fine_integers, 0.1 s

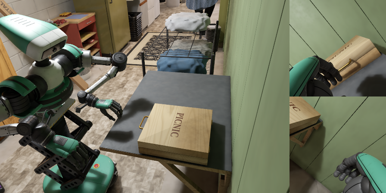R 428 -374 200, 13 2 -99, 99 9 14, 35, tips 15 22 124, 21 71 125, 4 72 125, -13 72 122, -27 73 109. L 398 26 85, 55 0 -83, -83 2 -55, 30, tips 15 -25 124, 21 -69 125, 4 -69 126, -12 -70 122, -27 -72 109. Base. Camera 877 -828 837, -28 79 -55, 96 28 -8
42773,-37352,19956,20499,22574,1592,3456,1463,2207,12397,2082,7149,12523,429,7178,12527,-1252,7182,12183,-2725,7338,10946,39779,2618,8508,-18698,19008,-5640,2957,1467,-2452,12419,2091,-6923,12545,433,-6895,12555,-1240,-6999,12190,-2748,-7207,10873,0,0,0

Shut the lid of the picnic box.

42630,-37352,20052,20489,22562,1607,3461,1475,2186,12399,2078,7163,12520,432,7182,12523,-1247,7119,12178,-2716,7296,10945,39627,2631,8594,-18687,18999,-5653,3020,1487,-2509,12451,2088,-6929,12544,431,-6888,12558,-1237,-7005,12187,-2755,-7222,10874,-52,0,-2
